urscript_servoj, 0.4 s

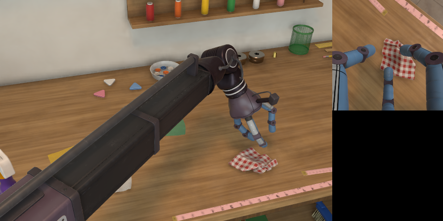R joints 5 189 188 -31 -80 -146, 896 -196 898, 13 -52 -84, -78 47 -41, 46, tips 0 -31 146, 27 16 147, -25 17 147. Torso joints 626. Camera 84 -362 1580, 69 39 -60, 49 -87 0
servoj([0.0840, 0.189, 0.188, -0.5400, -1.3964, -2.5513])
rq_move(173)
set_thumb([0.000, -0.031, 0.146])
set_index([0.027, 0.016, 0.147])
set_middle([-0.025, 0.017, 0.147])
set_torso([0.626])

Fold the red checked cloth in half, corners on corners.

servoj([0.1543, 0.195, 0.194, -0.3060, -1.4436, -2.5790])
rq_move(161)
set_thumb([0.000, -0.035, 0.146])
set_index([0.029, 0.017, 0.146])
set_middle([-0.029, 0.017, 0.147])
